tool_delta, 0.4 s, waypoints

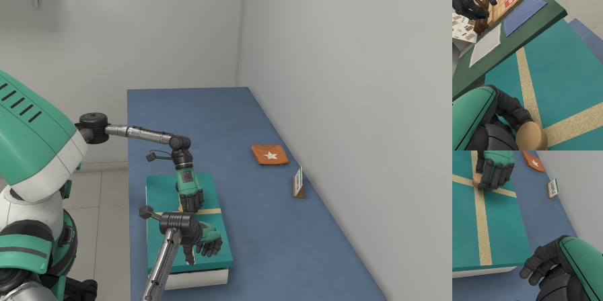R -25 775 742, 1 100 0, 46 -1 89, 28, tips 15 25 124, 21 68 125, 4 68 125, -12 68 122, -27 70 110. L -78 867 1028, 4 100 -3, -33 4 94, 25, tips 14 -25 124, 20 -67 126, 4 -63 125, -12 -58 122, -27 -60 109. Base. Camera 990, 4 52 85, 100 -7 0

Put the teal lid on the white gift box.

R500500501500500500499t500500500i500500500m500500500r500500500l500499500 L504501504500500500485t502483495i500514496m500506497r500499500l499500500 B499500500
